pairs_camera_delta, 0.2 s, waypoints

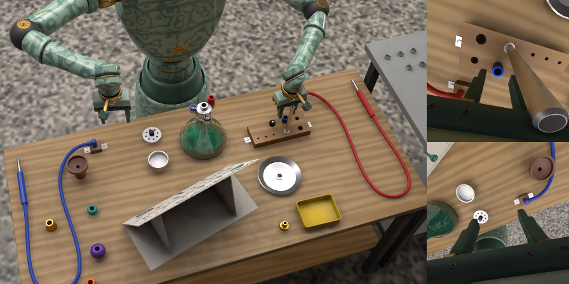R -311 -74 1787, -3 55 83, -100 6 -8, 68. L 264 -107 2033, -3 54 84, -94 28 -21, 40. Base. Camera 1719, 3 -55 -84

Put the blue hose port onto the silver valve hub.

R: position x=+0 y=+0 z=+0 rotation rx=-0.1 ry=+0.1 rz=+0.0 | L: position x=+0 y=+5 z=+5 rotation rx=+0.0 ry=+0.2 rz=-0.1
